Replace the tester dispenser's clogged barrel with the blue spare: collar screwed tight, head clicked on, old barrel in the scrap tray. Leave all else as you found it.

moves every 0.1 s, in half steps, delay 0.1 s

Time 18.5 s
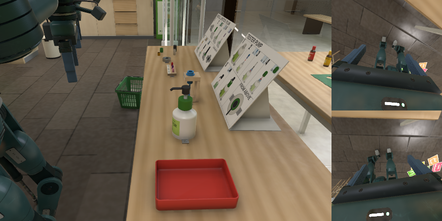C530 R441556394500600499529499404110e451511320 L422554461501600500529499404110e392507529

hold
B505501495
B517502482
B533503466
B546503452
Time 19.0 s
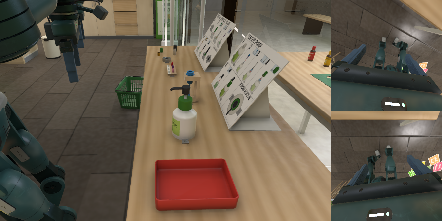C530 R444556393501600499526499403110e452511319 L427554461501600500525499403110e397507530

B553503444
B553504444
B547504450
B536503461
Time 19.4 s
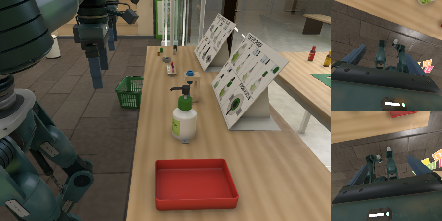C530 R462556385500600499510499400110e457511312 L457554455500600500509499400110e436507528

B521502477
hold
hold
hold
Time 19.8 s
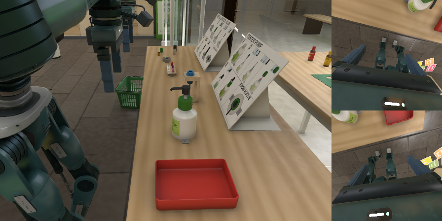C530 R468556382500600499504499400110e459511308 L467554452500600500503500400110e455507525

hold
hold
hold
hold
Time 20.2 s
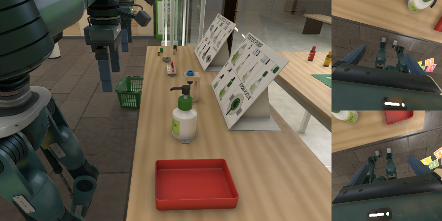C530 R468556382500600499504499400110e459511308 L466554452500600499503499400110e454507525

hold
hold
R500502500 L500502500
R500512500e500512500 L500512500e500512500
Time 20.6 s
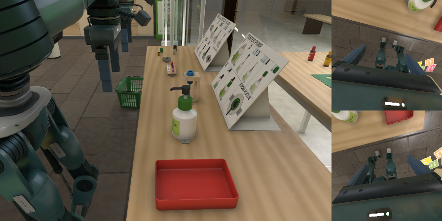C530 R468556382500600499504499400110e459511308 L466554452500600499503499400110e454507525

R500528500e500528500 L500528500e500528500
R500542500e500540500 L500542500e500540500
R500552500e500548500 L500550500e500546500
R500552500e500548500 L500552500e500548500
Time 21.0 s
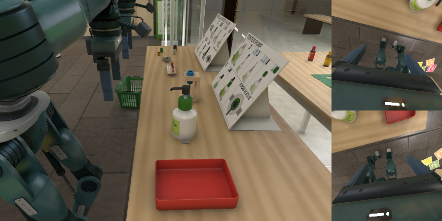C530 R468563382500600499504499400110e459516308 L466561452500600499503499400110e455513525

R500548500e500546500 L500548500e500548500
R500544500e500544500 L500544500e500546500
R500542500e500544500 L500544500e500544500
R500540500e500544500 L500542500e500542500
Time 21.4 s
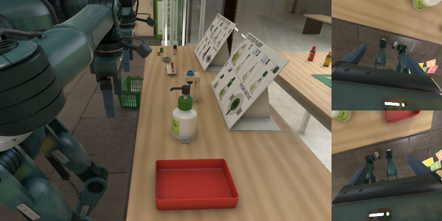C530 R468575382500600499504499400110e459529308 L466573452500600499503499400110e455525525

R500542500e500544500 L500542500e500542500
R500542500e500542500 L500540500e500542500
R500534500e500538500 L500534500e500538500
R500520500e500526500 L500520500e500526500
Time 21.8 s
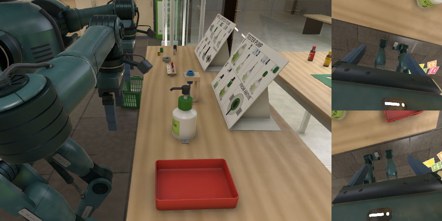C530 R468583382500600499504499400110e459536308 L466581452500600499503499400110e455532525

hold
hold
hold
hold
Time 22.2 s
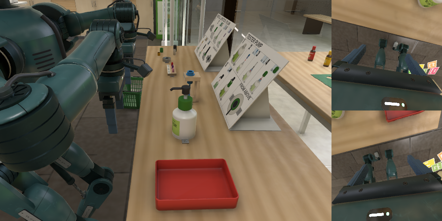C530 R468584382500600499504499400110e459539308 L466582452501600499503499400110e455536525

hold
R515490513500500500460 L515488517500504500460
R533480530500500500460 L532474539500506500460
R551468545500500500460 L550466561500510500460
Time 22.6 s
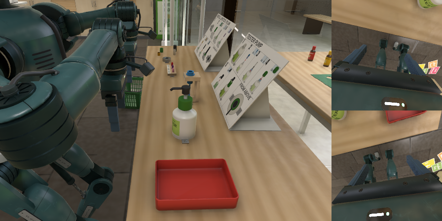C530 R470583384500600499504499400101e460539309 L469580454501600499501499400102e454535526

R563462556500500500460 L560464575500514500500
R572462562500500500462 L567468583502514501500
R573468563 L569478584502514501500
R575476564 L570488585500514500500
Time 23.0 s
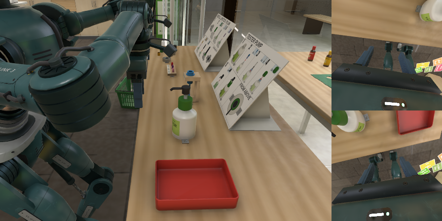C530 R486574398500600499504499400060e471534326 L484573473500600500491500400067e445535534

R577484568501500498500 L569496584500512500500
R578492566 L556500567502510501500
R578498566 L540502547501508498500
R577500565 L520502524501504498500
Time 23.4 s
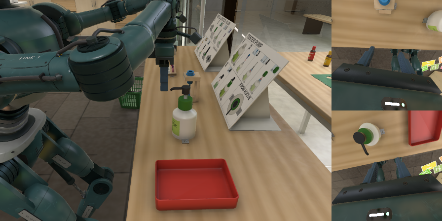C530 R501572410499600499504499400049e475533339 L495572486499600500483499401067e443537536

R573500563501502498500
R560500551
R542502534
R522502518
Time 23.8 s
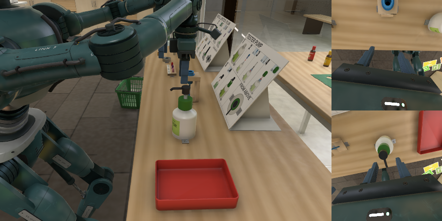C530 R515572423499600499503499400049e478531360 L497572488500600500482500402067e443537536

R508500506
R503500499501500498500
hold
hold
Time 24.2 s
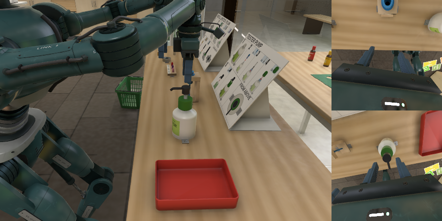C530 R516572424500600500503500400049e478531361 L497572488500600500483500402067e443537536

hold
R500518500
R501536498
R501546498
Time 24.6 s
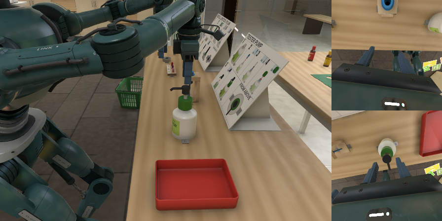C530 R517576424500600500503500400049e478533360 L497572488500600500483500402067e443537536

R500546500
R500538500
R500526500
hold
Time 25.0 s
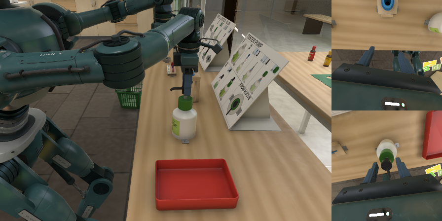C530 R517584424500600500503500400049e479537359 L497572488500600500483500402067e443537536

R500504500
R500500500500500500468
hold
hold
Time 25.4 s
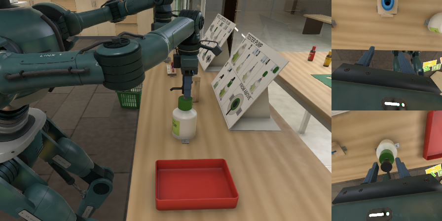C530 R517584424500600500503500400043e479538359 L497572488500600500483500402067e443537536

hold
hold
hold
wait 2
R500482500
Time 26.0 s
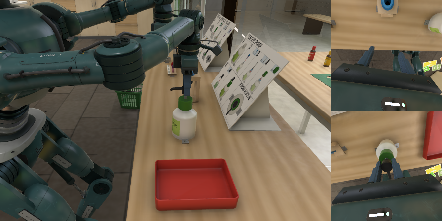C530 R517584424500600500503500400028e479538359 L497572488500600500483500402067e443537536

R500464500
R500456500
R497456498
R487452486
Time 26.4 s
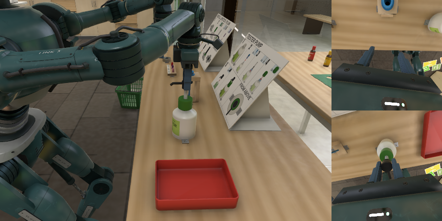C530 R517578424500600500503500400028e478533360 L497572488500600500483500402067e443537536

R470464470
R451494447
R437520430
R432542426e483522398
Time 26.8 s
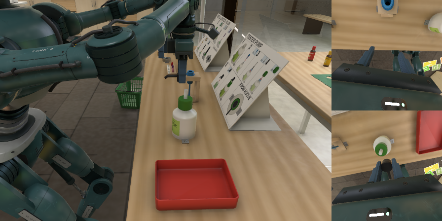C530 R510572417501600500503500400028e477532351 L497572488500600500483500402067e443537536

R437558432 Le497492501
R448578445
R461592458 L502500501
R473604469
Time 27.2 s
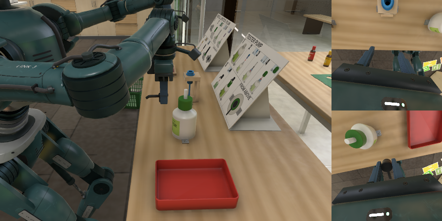C530 R497584403501600500503500400028e473538332 L497572488500600500483500402067e443536536

R480606479
R489608488
R495604494
R499584497
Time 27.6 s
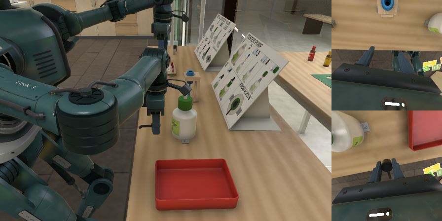C530 R493607398500600500503500400028e471550326 L497572488500600500483500402067e443536536

R501560498
R500530500
hold
hold
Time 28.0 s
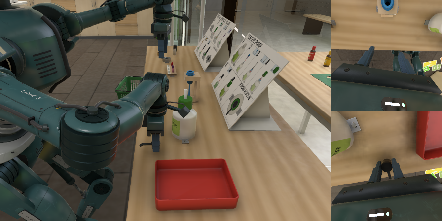C530 R492620398500600500503500400028e470557326 L497572488500600500483500402067e443536536

hold
R500500500
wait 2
R500508500
R500518500
R500520500
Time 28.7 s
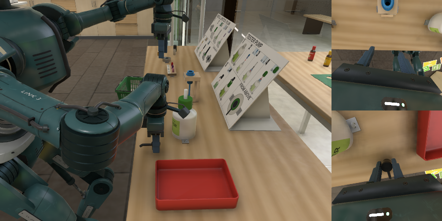C530 R492622398500600500503500400028e470557326 L497572488500600500483500402067e443536536

R500518500
hold
R500504500500500500520
hold
